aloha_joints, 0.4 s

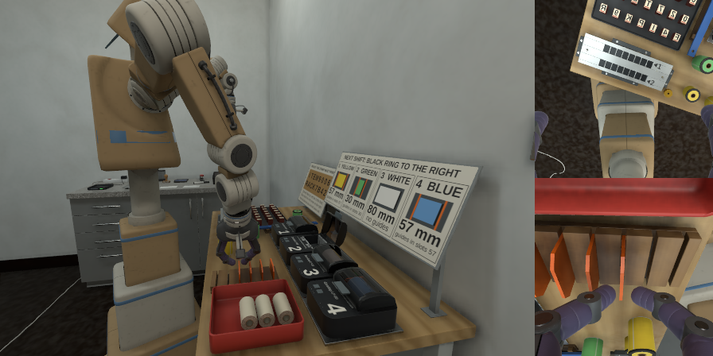R joints 40 102 -101 110 -17 14 -63, 151 -466 65, 18 40 -90, -91 42 0, 13, tips 0 -15 146, 0 14 147. L joints 132 -12 -109 79 -70 45 -87, 347 -4 363, 0 0 -100, 0 -100 0, 126, tips 0 75 146, 0 -74 147. Torso joints 608. Base. Camera -91 -974 367, 54 83 -16, 84 -55 -1
[2.298, -0.216, -1.895, 1.383, -1.214, 0.780, -1.515, 1.00, 0.000, 0.075, 0.146, 0.000, -0.074, 0.147, 0.691, 1.773, -1.767, 1.925, -0.290, 0.250, -1.092, 0.10, 0.000, -0.015, 0.146, 0.000, 0.014, 0.147, 0.608, 0.000, 0.000, 0.000]

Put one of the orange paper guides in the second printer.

[2.298, -0.215, -1.894, 1.385, -1.214, 0.779, -1.515, 1.00, 0.000, 0.075, 0.146, 0.000, -0.074, 0.147, 0.679, 1.738, -1.790, 1.894, -0.255, 0.244, -1.093, 0.00, 0.000, -0.006, 0.146, 0.000, 0.006, 0.147, 0.608, 0.000, 0.000, 0.000]
